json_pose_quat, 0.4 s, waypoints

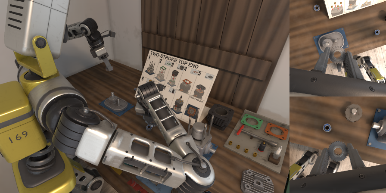R 376 -115 133, 29 22 -93, 59 -81 -1, 42. L 375 219 263, 30 -10 -95, -33 -94 0, 35. Base. Camera -27 -577 679, 51 65 -57, 78 -63 -1
{"right": {"position": [0.376, -0.115, 0.133], "rotation": [0.061, -0.933, -0.306, -0.177], "gripper": 0.042}, "left": {"position": [0.375, 0.219, 0.263], "rotation": [0.027, 0.973, -0.166, 0.157], "gripper": 0.035}, "base": [0.000, 0.000, 0.000]}

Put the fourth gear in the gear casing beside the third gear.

{"right": {"position": [0.375, -0.115, 0.133], "rotation": [0.061, -0.933, -0.306, -0.178], "gripper": 0.032}, "left": {"position": [0.375, 0.220, 0.263], "rotation": [0.026, 0.974, -0.162, 0.157], "gripper": 0.000}, "base": [0.000, 0.000, 0.206]}
